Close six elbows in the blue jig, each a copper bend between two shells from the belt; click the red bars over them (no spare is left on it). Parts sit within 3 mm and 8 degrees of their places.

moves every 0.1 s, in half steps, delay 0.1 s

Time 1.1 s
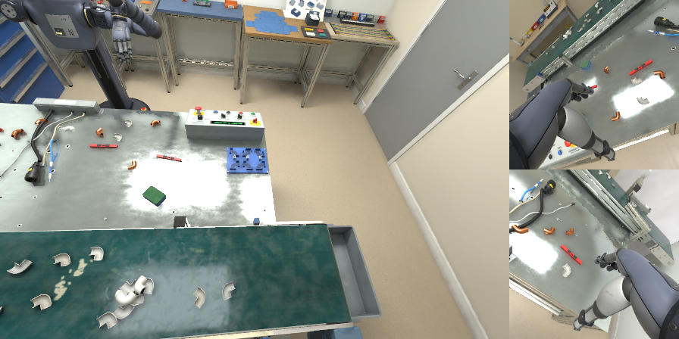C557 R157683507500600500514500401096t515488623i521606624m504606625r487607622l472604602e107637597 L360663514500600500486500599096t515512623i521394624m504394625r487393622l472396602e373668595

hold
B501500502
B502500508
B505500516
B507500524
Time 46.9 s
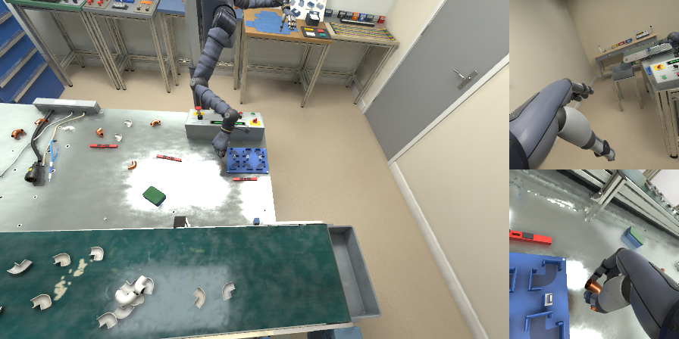C557 R488738425500600500452500412008t515532624i515564625m507545564r490542558l478541552e448693509 L582673672492582443459550576096t515512623i521394624m504394625r487393622l472396602e505664737

R485544510
R495544504
R500536500
R499524498
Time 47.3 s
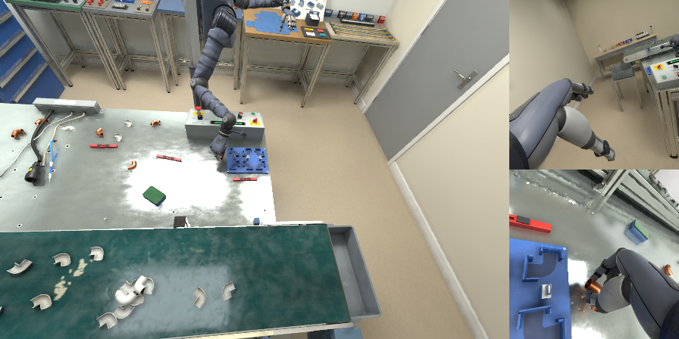C557 R485748426500600500452500412008t515532624i515564625m507545564r490542558l478541552e448695513 L582673672492581443459550576096t515512623i521394624m504394625r487393622l472396602e505664737

R500516500
R500510500t500505499i500495499
R500504500t500502500i500498500
R500502500t500499500i500501500
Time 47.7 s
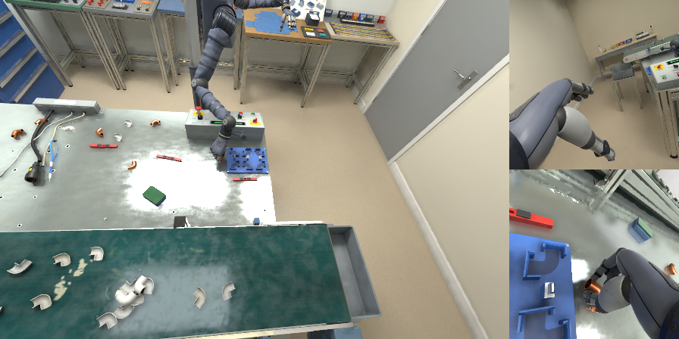C557 R485751426500600500452500412008t515531624i515564625m507545564r490542558l478541552e449696513 L582673672492582443459550576096t515512623i521394624m504394625r487393622l472396602e505664737

Rt500498500i500502500
R500498500t500497500i500503500
R500480500t500497500i500503500
R498458501t500497500m500500501r500500501l500500501
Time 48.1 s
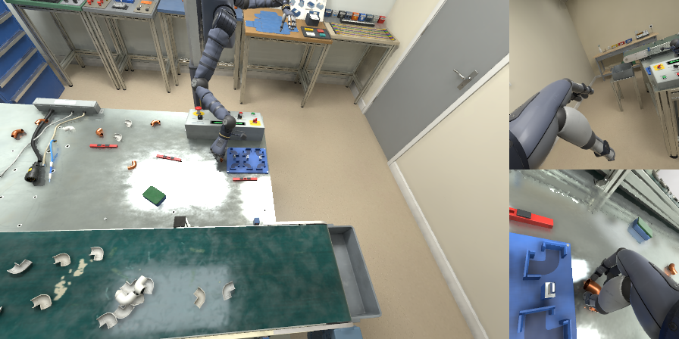C557 R485751426500600500452500412012t515529624i515567625m507545564r490542558l478541552e449696513 L582673672492582443459550576096t515512623i521394624m504394625r487393622l472396602e505664737

R500440500t500496500i500502500m500499505r500500503l500499504e483484490
R500430500i500502500m499500506r500500504l500499503
R500442500t500497500m499500506r500500504l500500503
R498464501m500500502r500500503l500500502
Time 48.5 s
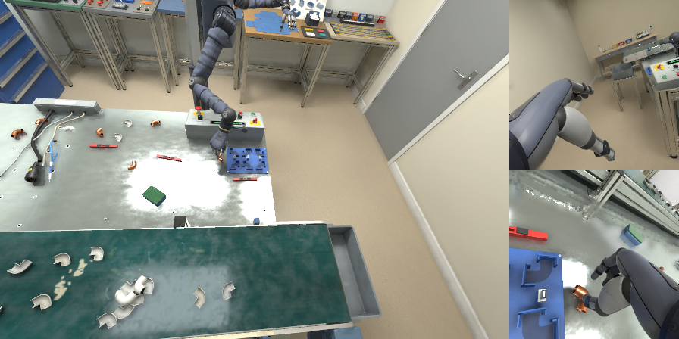C557 R485737426500600500452500412018t515525624i515570625m506544570r490542561l478540555e446693511 L582673672492581443459550576096t515512623i521394624m504394625r487393622l472396602e505664737

R500484500m500500502
Rm500500502r500500502l501500502
hold
Rm500500502
Rr500499501l500499501
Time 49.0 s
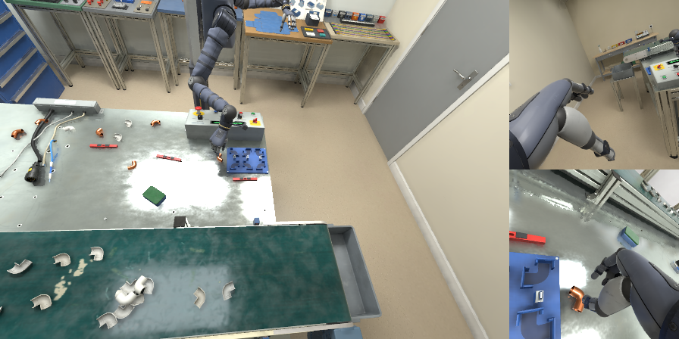C557 R485734426500600500452500412019t515523624i515570625m506544573r490542564l478540558e445692511 L582673672492582443459550576096t515512623i521394624m504394625r487393622l472396602e505664737

B497500500
Rr500499501 B493500500
B488500501
B482500501
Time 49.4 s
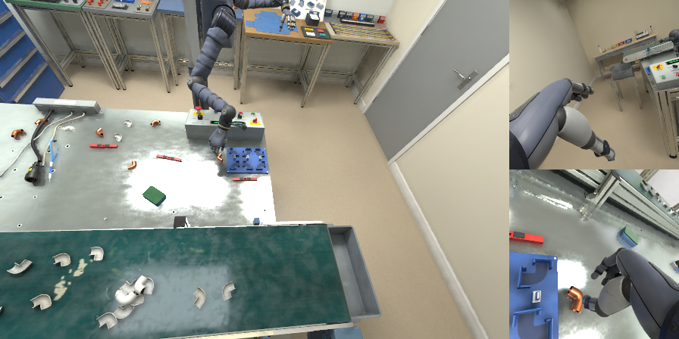C557 R483734426500600500452500412019t515523624i515570625m506544574r490541566l478539559e444692511 L581673672492581443459550576096t515512623i521394624m504394625r487393622l472396602e503664737

B477500501
B472500502
B468500502
B463500503
